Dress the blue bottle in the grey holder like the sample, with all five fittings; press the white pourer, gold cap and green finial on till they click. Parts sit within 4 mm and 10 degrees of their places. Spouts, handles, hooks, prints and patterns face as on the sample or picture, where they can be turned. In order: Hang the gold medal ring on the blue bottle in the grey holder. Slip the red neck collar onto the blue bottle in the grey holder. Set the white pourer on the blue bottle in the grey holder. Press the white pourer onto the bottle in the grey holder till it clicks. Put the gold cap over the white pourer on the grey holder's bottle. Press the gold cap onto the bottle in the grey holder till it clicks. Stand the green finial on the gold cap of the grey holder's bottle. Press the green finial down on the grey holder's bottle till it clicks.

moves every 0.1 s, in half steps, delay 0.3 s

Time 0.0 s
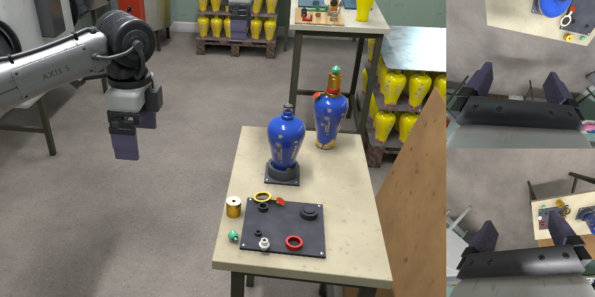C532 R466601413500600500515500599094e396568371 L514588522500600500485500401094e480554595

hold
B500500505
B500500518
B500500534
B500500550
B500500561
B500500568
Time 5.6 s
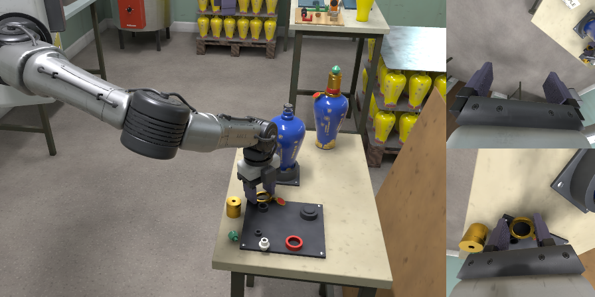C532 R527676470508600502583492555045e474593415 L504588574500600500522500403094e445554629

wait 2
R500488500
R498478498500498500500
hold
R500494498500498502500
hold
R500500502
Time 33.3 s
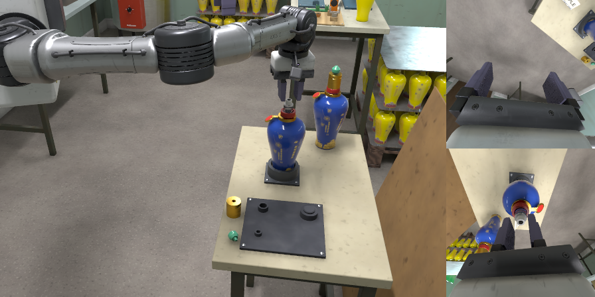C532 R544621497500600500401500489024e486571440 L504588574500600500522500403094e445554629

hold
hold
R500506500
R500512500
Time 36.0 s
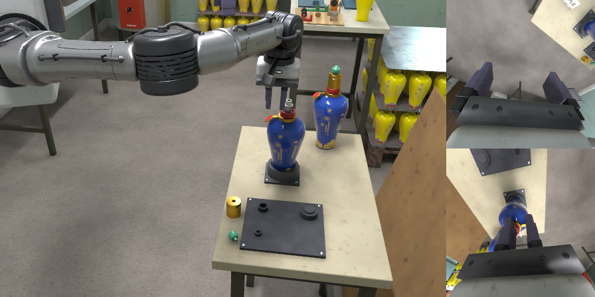C532 R532621482499600499402499518026e479569425 L504588574500600500522500403094e445554629

R450576443500534500500e461524446
R455578449500534500500
R462584454500534500500
R465590459500534500500
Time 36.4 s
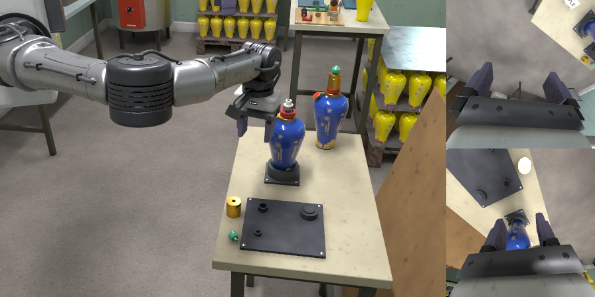C532 R521634469500600499409500542053e470575409 L504588574500600500522500403094e445554629

R470592466500532500500
R477588473500528500500
R487570484500522500500
R495550495500516498500e503516504
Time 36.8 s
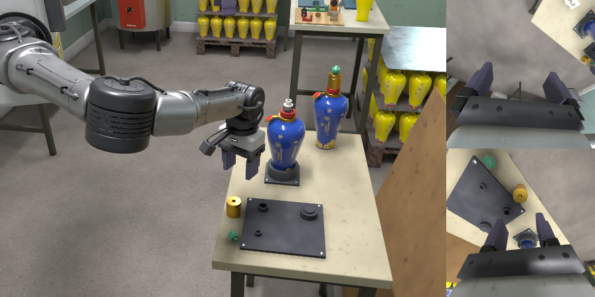C532 R512653459500600500423500564053e463581400 L504588574500600500522500403094e445554629

R500528500e505506505
R502512500500502500500e502498502
hold
hold
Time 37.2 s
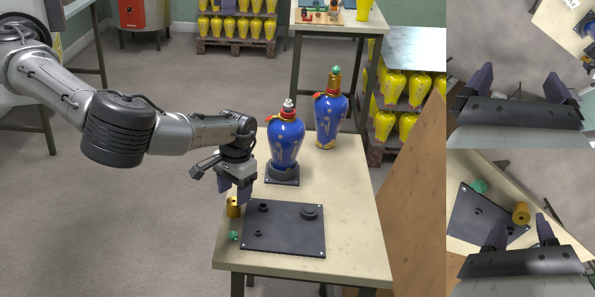C532 R510667456500600499433501574053e462587399 L504588574500600500522500403094e445553629

hold
hold
R498512500
R498524500502502500500
R498532502
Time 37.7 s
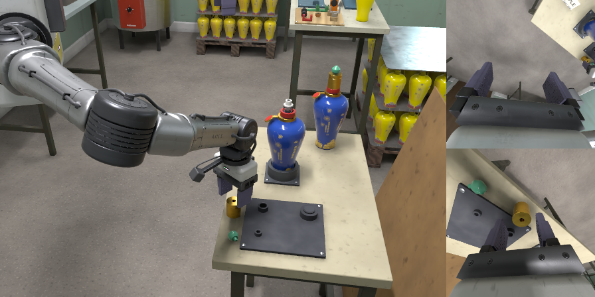C532 R510667456500600500433501574053e462587400 L504588574500600500522500403094e445554629

R500532502500500500476
R500522500
R500510500
hold
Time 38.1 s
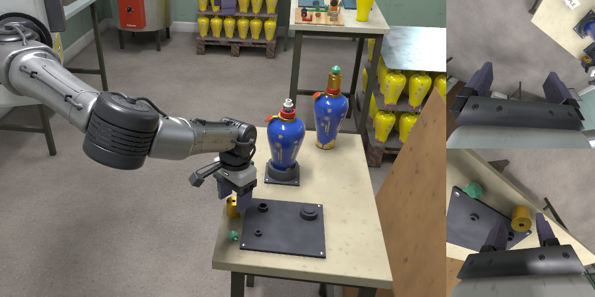C532 R510671457500600500434500575053e463589400 L504588574500600500522500403094e445554629

hold
hold
hold
hold
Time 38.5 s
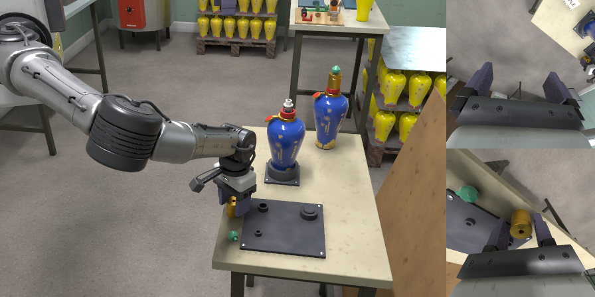C532 R510674456500600500434500575042e463590401 L504588574500600500522500403094e445554629

R500500500500500500494
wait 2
R500488500
R500474500500502500500
R505450505500512500500
R512430512500522500500
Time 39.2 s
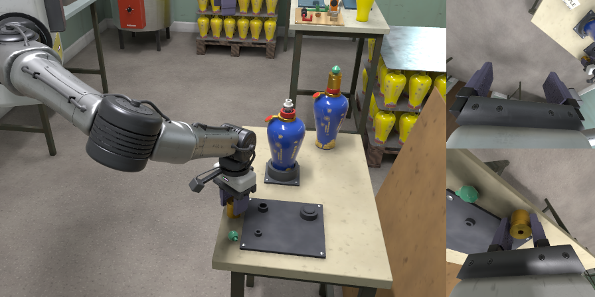C532 R510674457500600500434500575035e463590401 L504588574500600500522500403094e445554629

R522418525500530500500e509466507
R532414535500532500500
R538412544500534500500
R538416548500534502500
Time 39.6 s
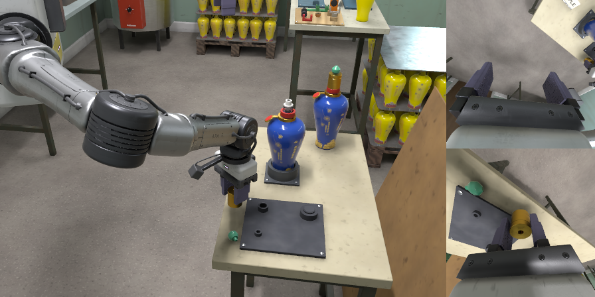C532 R511665458500600500440500580035e462587400 L504588574500600500522500403094e445554629

R540418548500534502500
R543418550500534500500
R543420552500534500500e532464547
R545422553500534500500e534458555
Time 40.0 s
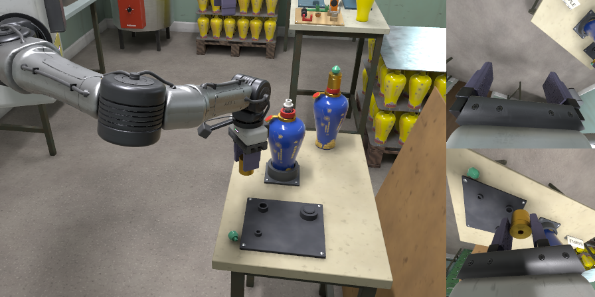C532 R518646466500600500462500592035e467580405 L504588574500600500522500403094e445554629

R548426555500534500500
R548428557500534500500
R550432559500534500500
R551436560500534500500
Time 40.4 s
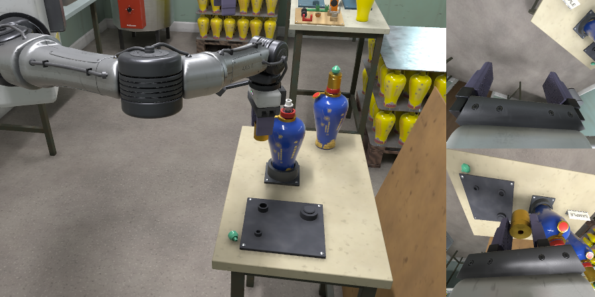C532 R527629477499600500486500599035e475572416 L504588574500600500522500403094e445554629

R548450559500532498500
R541470550500528498500
R528502532500524500500
R513526514500520500500
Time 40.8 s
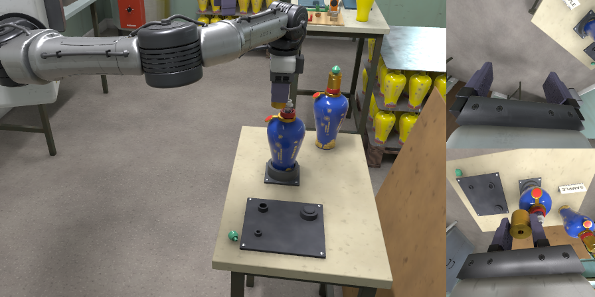C532 R538614490499600501512500599035e481566431 L504588574500600500522500403094e445554629

R502526502500512500500
R500512500
hold
hold
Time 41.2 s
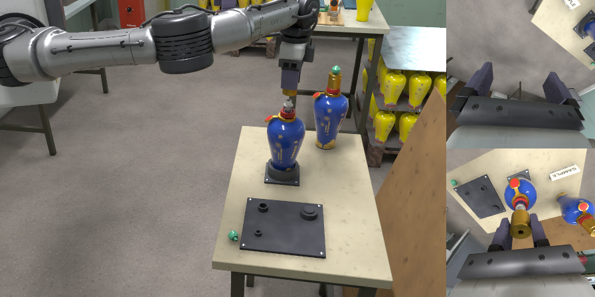C532 R544613497499600500530500595035e485566441 L504588574500600500522500403094e445554629

hold
hold
R500508498e500496500
R500514500500500498500
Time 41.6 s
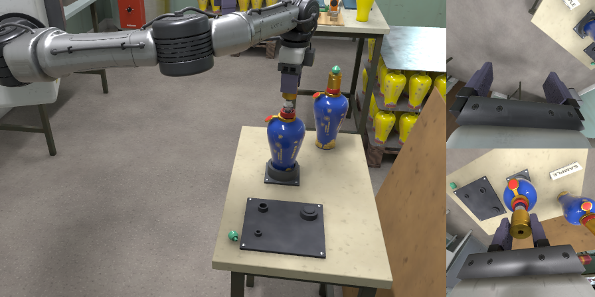C532 R544615497499600501532500595035e485567441 L504588574500600500522500403094e445554629

R500522500
R500526500
R500532500
R500532500
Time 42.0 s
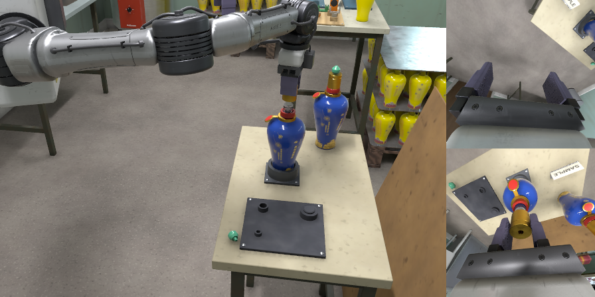C532 R544617497500600500531500595035e485567441 L504588574500600500522500403094e445554629

R500522500
R500508500
R500502500
hold
